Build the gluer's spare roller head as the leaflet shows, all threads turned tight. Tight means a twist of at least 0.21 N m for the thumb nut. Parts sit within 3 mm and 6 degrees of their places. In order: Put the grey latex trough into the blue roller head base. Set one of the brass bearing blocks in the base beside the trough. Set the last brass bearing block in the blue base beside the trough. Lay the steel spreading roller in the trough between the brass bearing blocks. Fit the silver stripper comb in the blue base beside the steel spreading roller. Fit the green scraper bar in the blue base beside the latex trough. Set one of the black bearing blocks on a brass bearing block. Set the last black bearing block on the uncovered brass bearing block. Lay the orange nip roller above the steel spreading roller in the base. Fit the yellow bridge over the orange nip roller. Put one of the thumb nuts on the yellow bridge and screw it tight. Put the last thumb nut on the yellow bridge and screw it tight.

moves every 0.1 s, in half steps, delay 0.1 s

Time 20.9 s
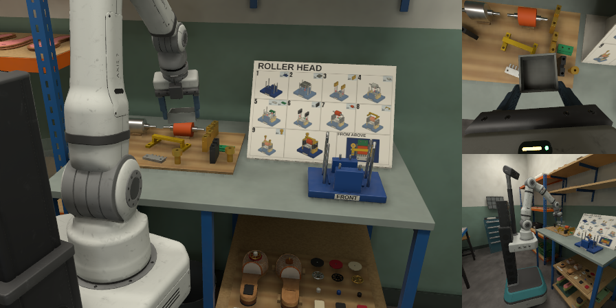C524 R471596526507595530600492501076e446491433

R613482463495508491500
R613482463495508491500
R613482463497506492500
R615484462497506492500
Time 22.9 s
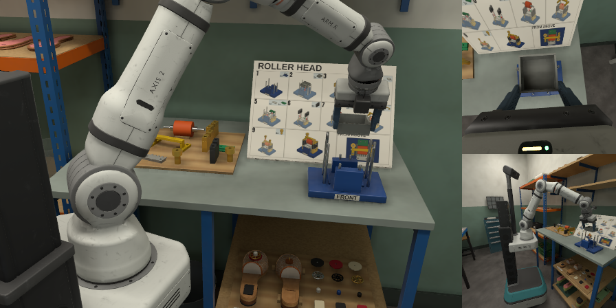C524 R573593492507591542599500484076e489504436

hold
hold
hold
R495510496500496500500
R494522495
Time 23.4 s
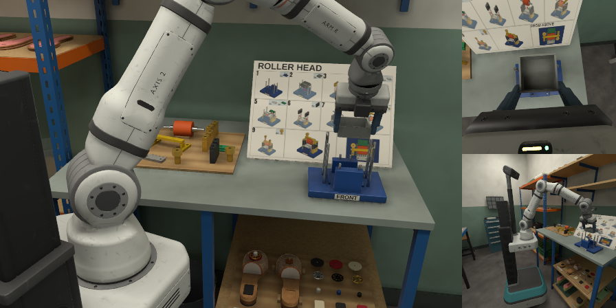C524 R573594492507591542599499484076e490504436

R496538495500496500500
R499548498
R500558500
R499560498
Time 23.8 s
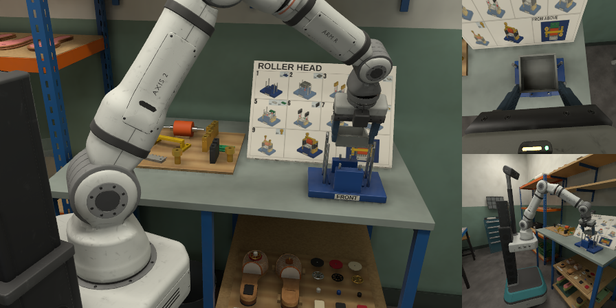C524 R573602491506591542599500486076e493506437

R499560498
R499560498
R500560500
R500558500
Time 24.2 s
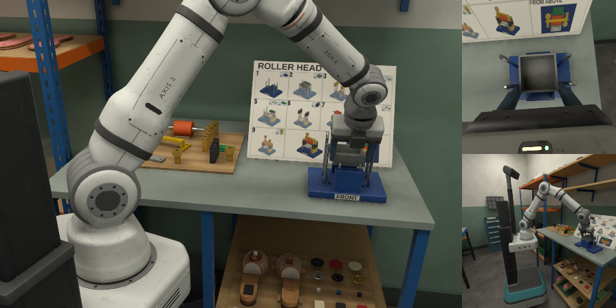C524 R572614491506591542599500486076e497509439

R500550500
R500538500
R500526500
R499518498
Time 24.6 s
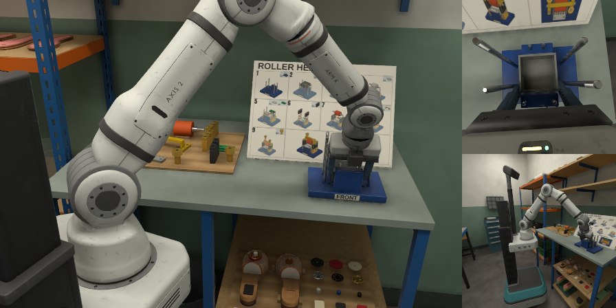C524 R573624491506591542599500486076e501513441

R499510498
hold
hold
R500500500500500500510
R500500500500500500504
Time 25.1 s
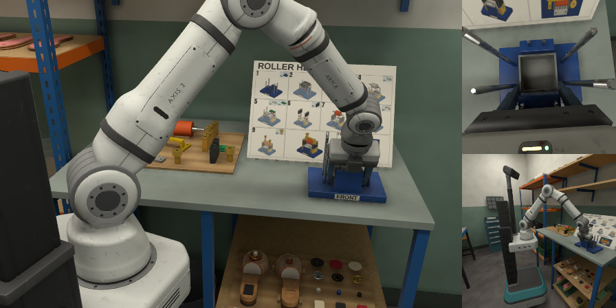C524 R572627491506591542599499486076e503514441

R500496500
R500482493
R497464487
R498444484
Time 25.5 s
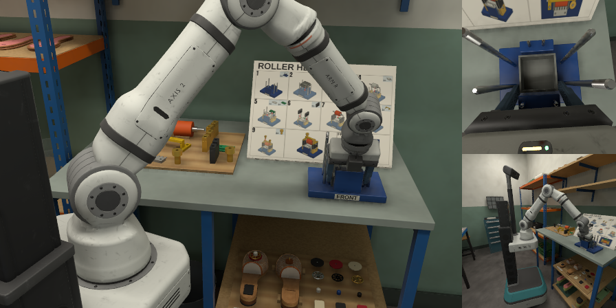C524 R573625491506591542599499486080e501512440

R497430490
R498416497
R500408500
R501406502
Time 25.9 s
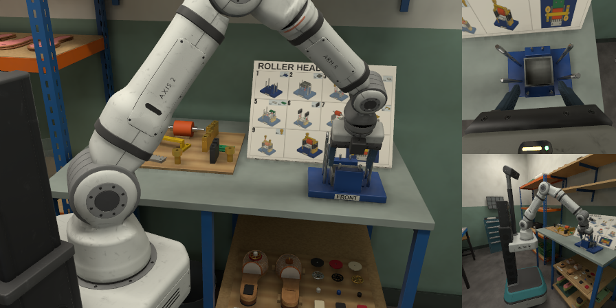C524 R572610489506591542599499486080e494506436

R497410502500500500462
R478426517496502495500
R457446536491504492500
R436476554486506488500
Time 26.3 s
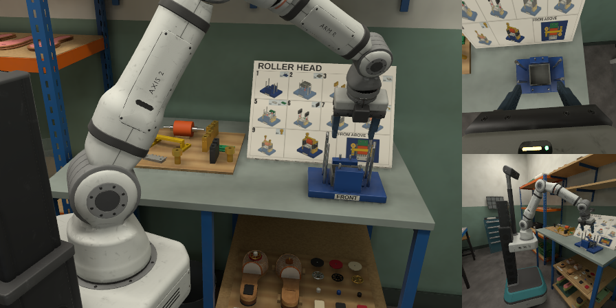C524 R571594490508591541599498486069e487502435

R425502563483506488500
R417514566485506487500
R416514568486506488500
R414514569491506492500
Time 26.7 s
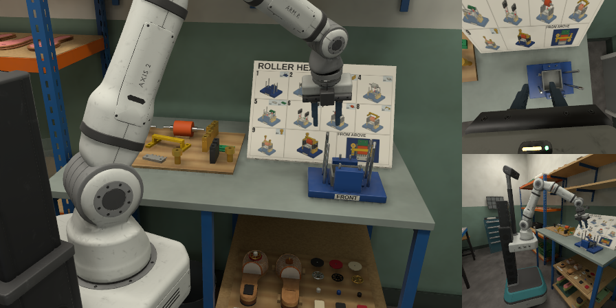C524 R556592502517594530598488482042e475498439

R415514570494504495500
R415514570497504500500
R414512572502504503500
R412512573505502506500
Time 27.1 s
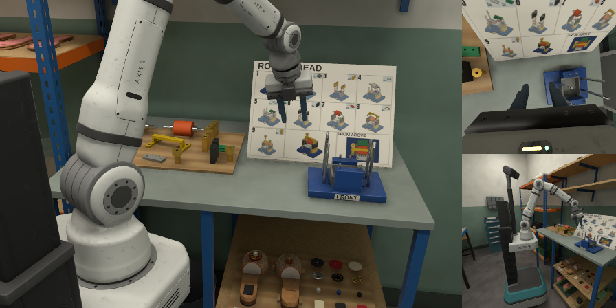C524 R537596519523594524596482479042e467497445

R412512573506500508500
R412514573503502508500
R411516571500502510500
R410518570496502511500
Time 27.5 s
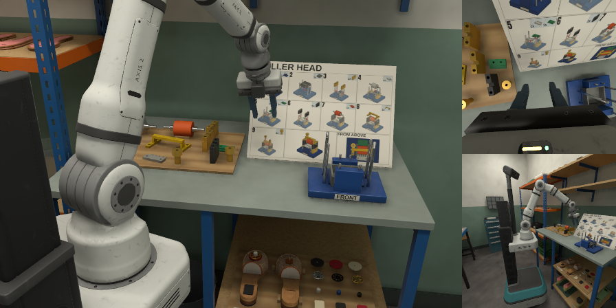C524 R521598532519594527596487477042e464498449

R413520567491502512500
R413524567485502514500
R412528566481502515500
R413530564478504514500
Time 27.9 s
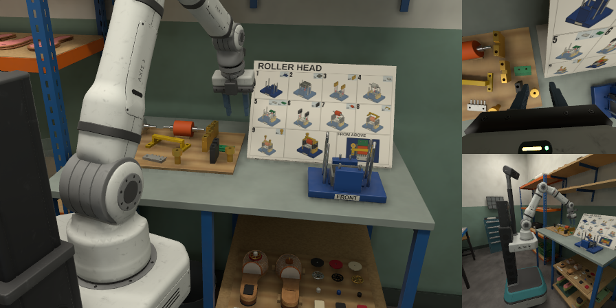C524 R500603549511598518597494476042e461504464

R415530560475504514500
R429536549479502511500
R450542536485500509500
R472538519
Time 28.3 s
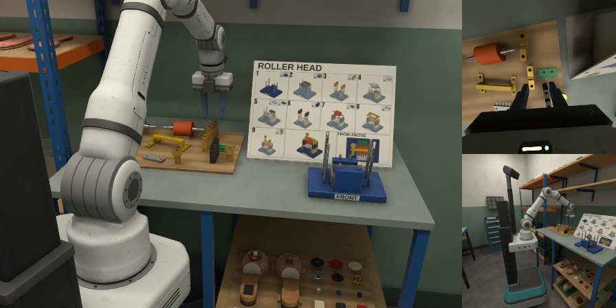C524 R485610560502600502597498474042e459514479

R490530507
R498516501
hold
hold
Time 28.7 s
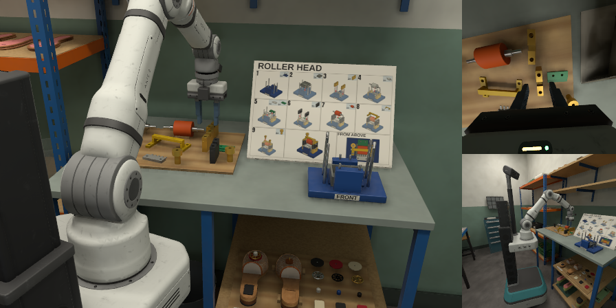C524 R482615562501600501597500475042e459516481

hold
R500516497498502501500
R500534497
R502544499
R502538499
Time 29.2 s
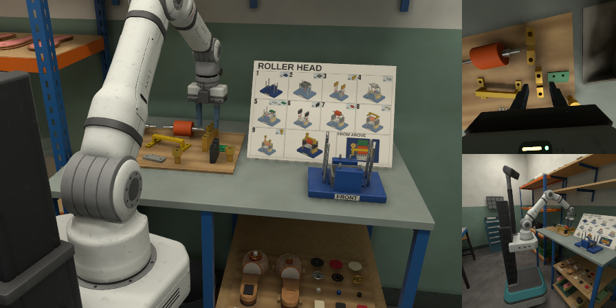C524 R482620562500600500596500474042e460518483

R500528497
R500520500
R500510500
R500504500
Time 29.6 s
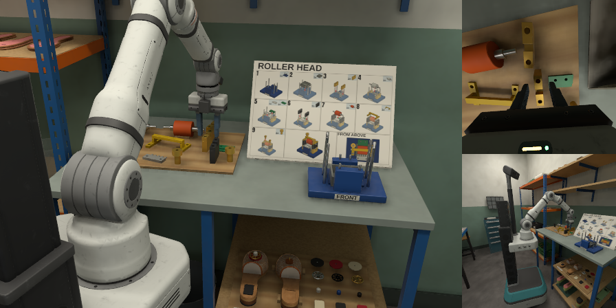C524 R483625562500600500597500474042e460519485

hold
R500500500500502500460
R500500500500502500460
R500498500500500500460
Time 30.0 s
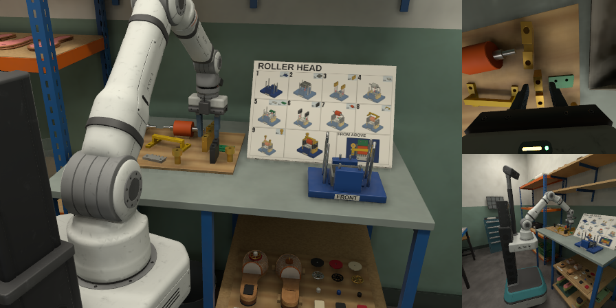C524 R483626562500600500596500473039e460519485

R500498500500498500461
hold
hold
hold
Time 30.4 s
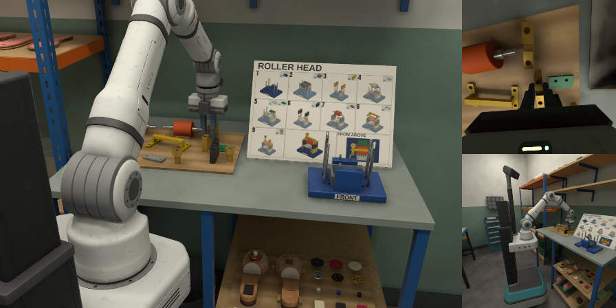C524 R483626562500600500596500474016e460519485

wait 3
R500482500
R500460500
R500430500
R504408495502500499500
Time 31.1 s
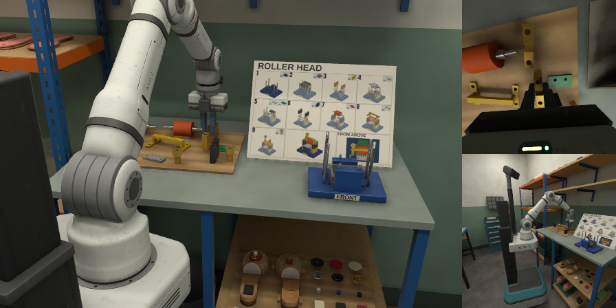C524 R483623562500600500596500474016e460518484

R521402484508500497500
R541410471512500493500
R564432456517498489500
R578450447519498488500
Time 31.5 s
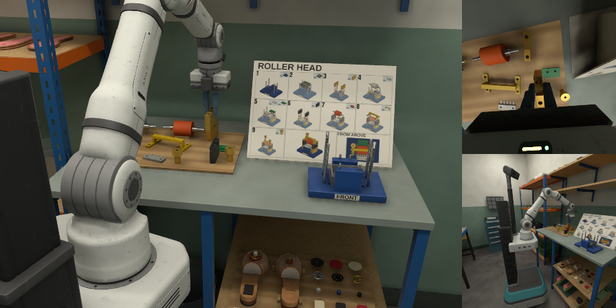C524 R488603558504600506596498474016e460507470

R583460441521498489500
R585462440520498487500
R585464440517498487500
R585466440513498487500
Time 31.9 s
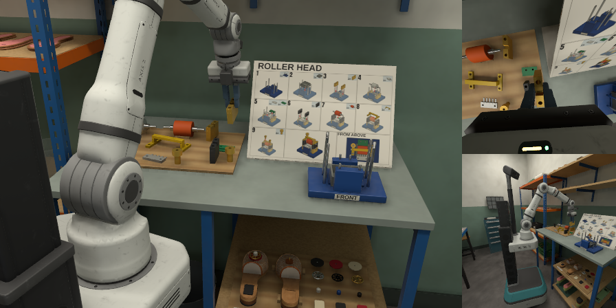C524 R505595546512597521597493475016e461499455

R586470438508498491500
R585472437505498491500
R587474436501498492500
R587476436498498491500
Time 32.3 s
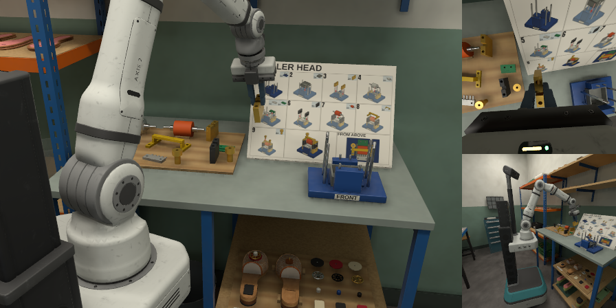C524 R523589533518595527596488476016e463496446

R588478437494500492500
R588478437494500492500
R589480439492498496500
R592484442492498499500
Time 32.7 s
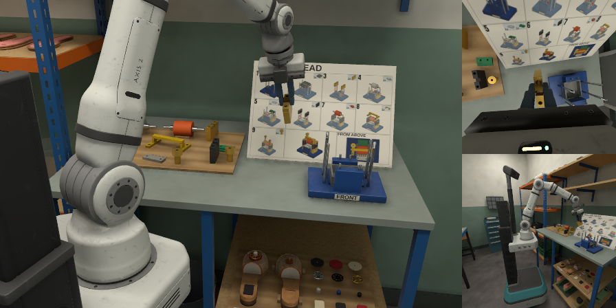C524 R541585519523594524596483477016e468497443

R595490447490498503500
R596494451488498507500
R597496456486498511500
R598500460484498515500
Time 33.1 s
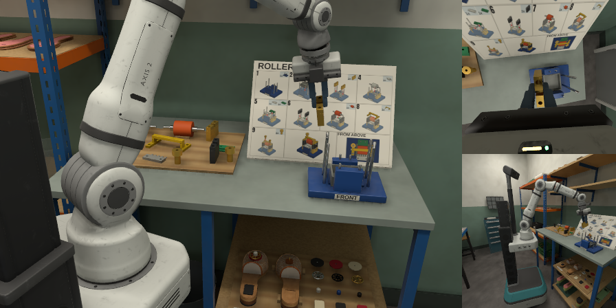C524 R560583508518597516597485481016e480502445

R597502466482498519500
R596504467482498519500
R583510474484498515500
R566514477489498511500
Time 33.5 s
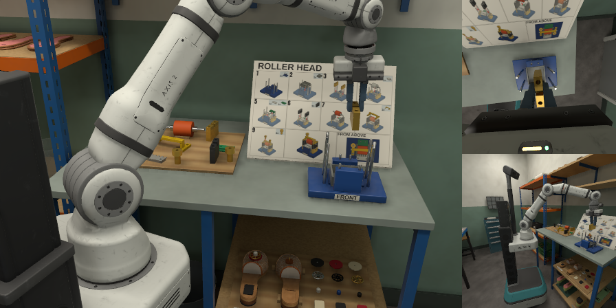C524 R578584501506600506598495483016e496512450

R540520487493500508500
R518522494
R503512500
R497502500
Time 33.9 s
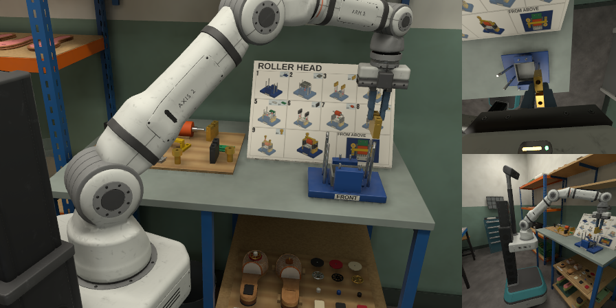C524 R588589498500600500599500483016e506522453

hold
hold
R502502499
R502510499498500501500
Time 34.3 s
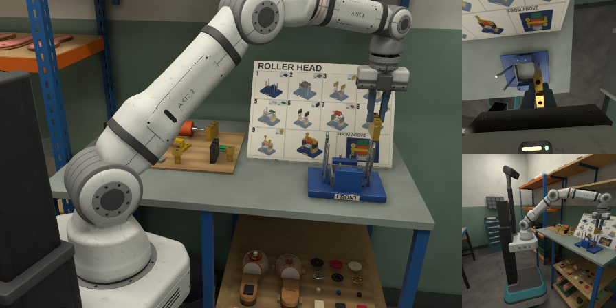C524 R587589498500600500599500483016e506522453

R502512499
R500510500
hold
R499500498
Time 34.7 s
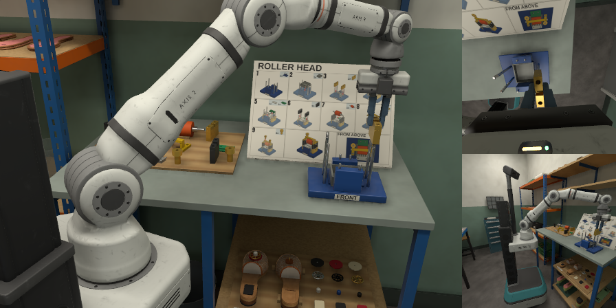C524 R588592498499600499599501483016e507523453

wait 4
R499496498
hold
hold
hold
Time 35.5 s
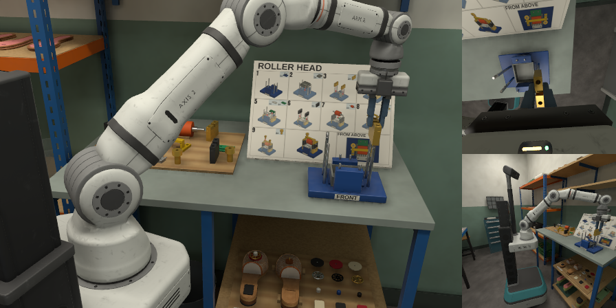C524 R588592498499600499599500483016e507523453

R497508500
R497520500
R500534500
R500542500
R499550498
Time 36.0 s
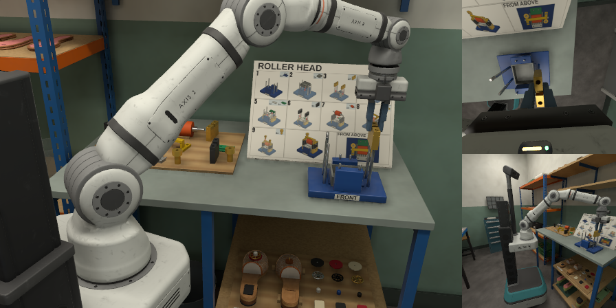C524 R588598498500600499599500484016e508524454

R499552498
R499552498
R500552500
R499550498
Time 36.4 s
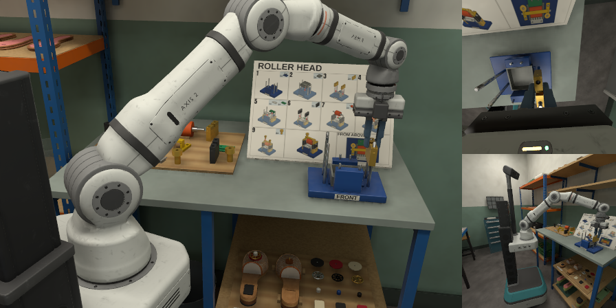C524 R588608498499600499599500484016e509526454

R499548498
R499542498
R500532500
R500520500
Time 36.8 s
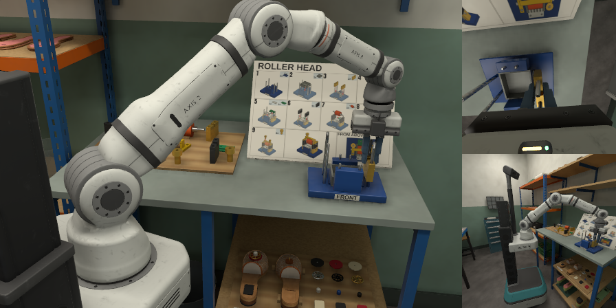C524 R588618498499600499599500484016e511529456

R499512498
R499506498
hold
hold
